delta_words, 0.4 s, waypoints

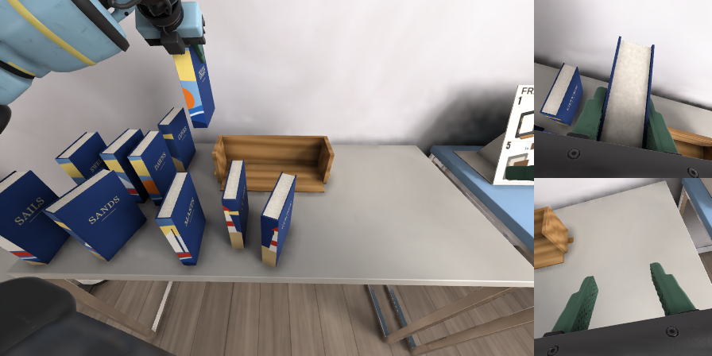R 406 193 222, 2 65 76, 100 0 -2, 60. L -180 106 543, -1 68 73, 100 -2 4, 37. Base. Head 17 42. Camera 459, 0 67 74, 100 0 0

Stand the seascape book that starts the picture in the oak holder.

R near 1 L right 141 down 12 near 54 cw 3 close 11 B500500500
